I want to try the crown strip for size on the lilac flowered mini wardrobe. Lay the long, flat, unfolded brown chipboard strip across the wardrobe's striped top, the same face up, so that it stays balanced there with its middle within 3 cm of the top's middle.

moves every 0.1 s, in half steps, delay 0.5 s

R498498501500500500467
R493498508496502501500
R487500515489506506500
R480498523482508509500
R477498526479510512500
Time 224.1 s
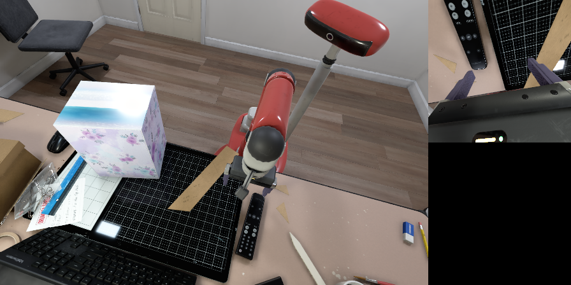C554 R533643312500600500404500527110e563605391

R474498525474512512500
R473500524473514514500
R473500524471514515500
R474500522471514515500
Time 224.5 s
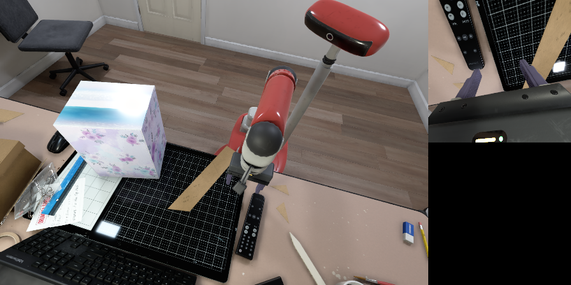C554 R531643315496600493405499531077e566605397

R474498522471514515500
R476498521471514515500
R474500522473514514500
R474502522473514514500
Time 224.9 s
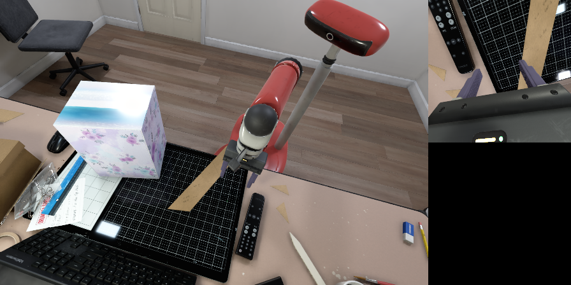C554 R525643320485595474409496540077e575605409

R473504521473512514500
R473504521475512514500
R475504520479512512500
R478506517482510509500
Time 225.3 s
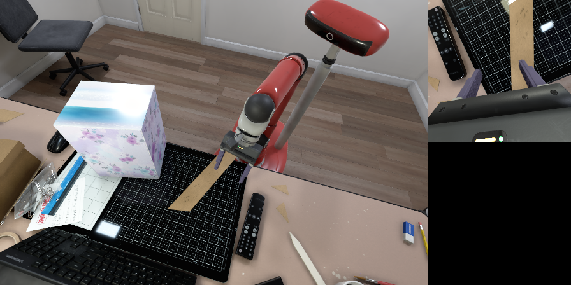C554 R520643324471586457414496551077e584607421

R479510516488506507500
R479512516491504505500
R486508511
R494504505498502501500
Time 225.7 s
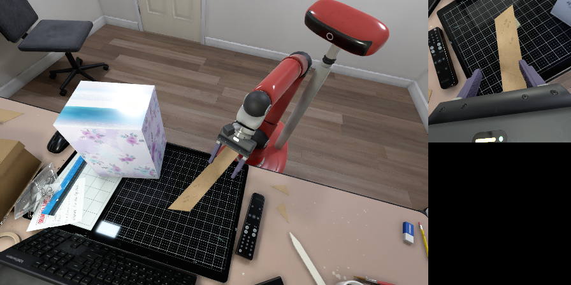C554 R515644328459573445419499559077e592611429

R497502500
hold
hold
hold
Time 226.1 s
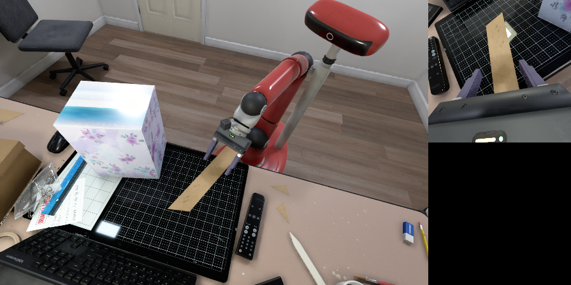C554 R511646332454567442421500562077e594612432

hold
R497500500
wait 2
R497502500
R496510498
R494520495
R495522494
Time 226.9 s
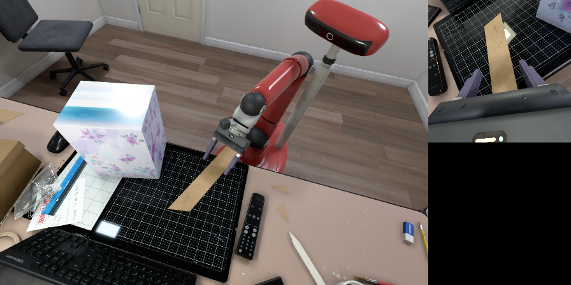C554 R511646332454567442422500562077e594613432

R496522495
R497518500
R497512500
R500506500
R500506500
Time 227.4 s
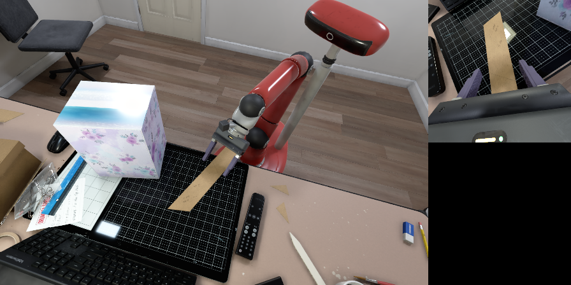C554 R510649331454567442422500562077e593612431

hold
R497506500
R497506500502498499465
hold
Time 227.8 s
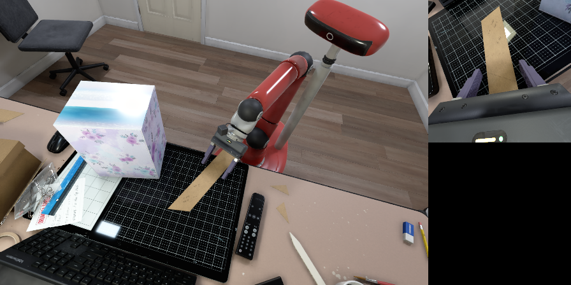C554 R510652331454567442422500562077e593612431

hold
hold
hold
hold
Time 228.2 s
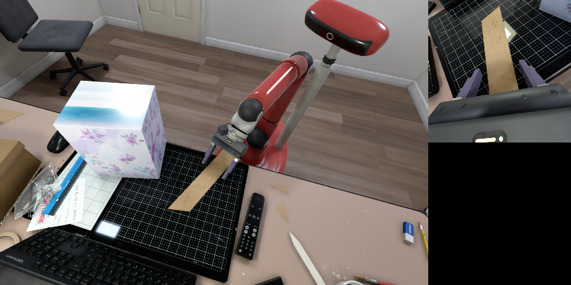C554 R510652331454566441422500562077e593612431

R497500500
R497488500e504482495
R497468500e504464495
R497456500e502456499
R498456501e500458500
R500464500e500458500
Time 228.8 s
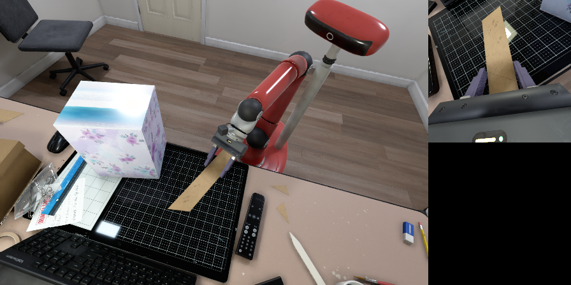C554 R510652331454566441421500561056e593612431

R499480498e500474500
Re500492500
hold
R498498501
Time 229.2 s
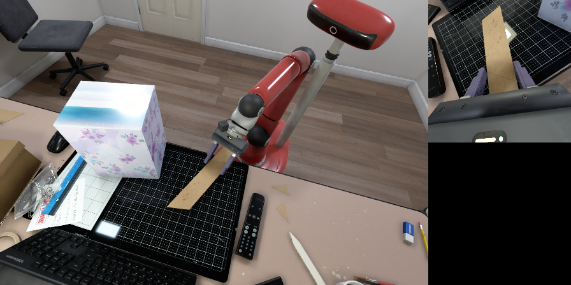C554 R510645331454567441421500562056e593604431

hold
hold
R495482496
R491458492
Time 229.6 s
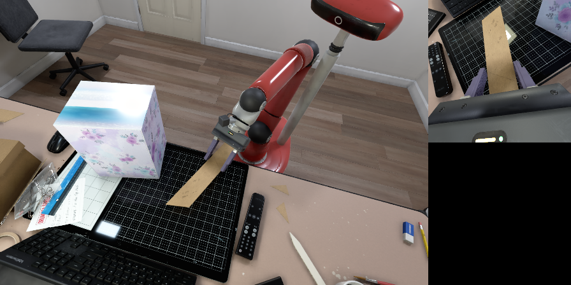C554 R510642330454567441421500562056e593601431

R487436490
R485420487
R482408483
R481402482
R481400482
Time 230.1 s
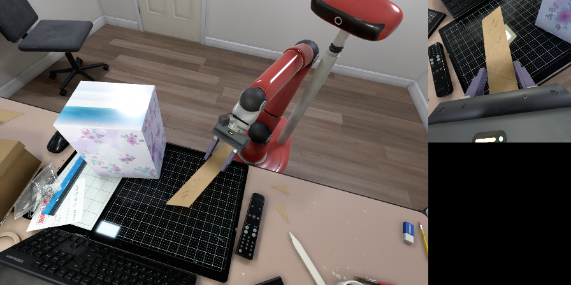C554 R509639330454567441421500562056e592600430

R479398483
R479400483498502501500
R479400483
R470404488500504500500
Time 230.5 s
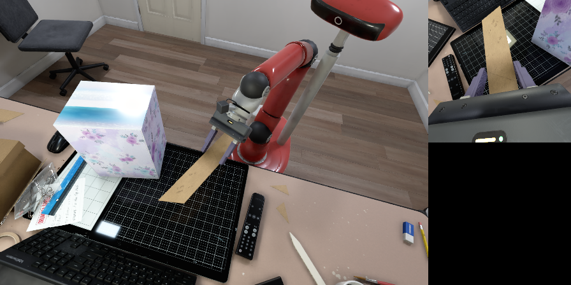C554 R506621327454567442421500562056e588598425

R456408499500504500500
R437426513500504500500
R420450531498506501500
R409474543498506501500
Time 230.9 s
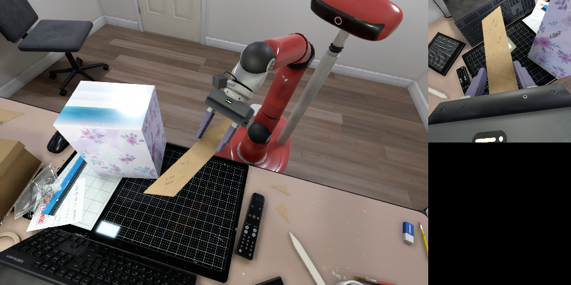C554 R503599323454567442422500562056e580595416

R407492550500506500500
R406502552500506500500
R408504554
R410504554500504500500
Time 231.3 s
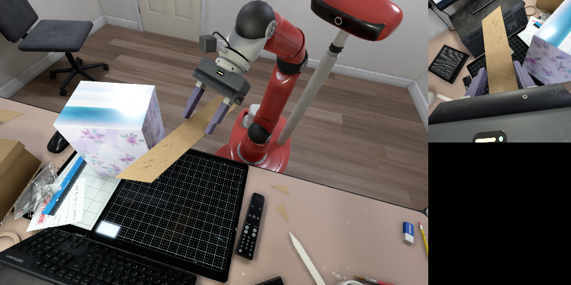C554 R492581324452567443423500564056e569593405

R417504549500506500500
R425506543
R435512537
R450520531498502501500
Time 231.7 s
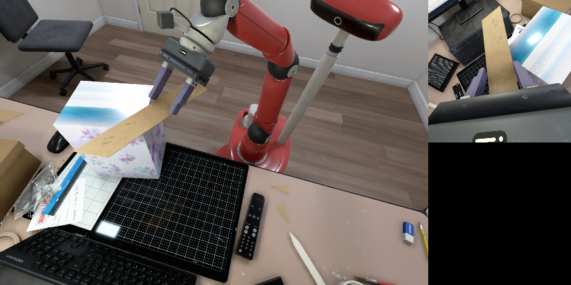C554 R472580335450567445426500567056e560593399

R466524521
R483524513501502502500
R492520506
R500512503
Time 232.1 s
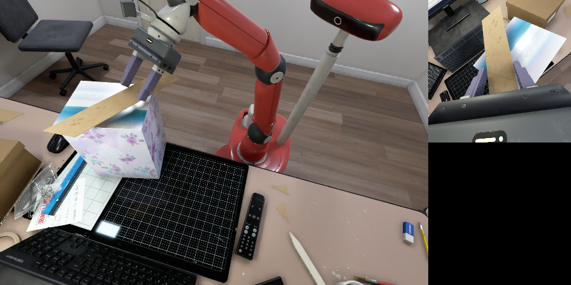C554 R456581344449567447428500569056e552595395

R501508502
hold
hold
hold
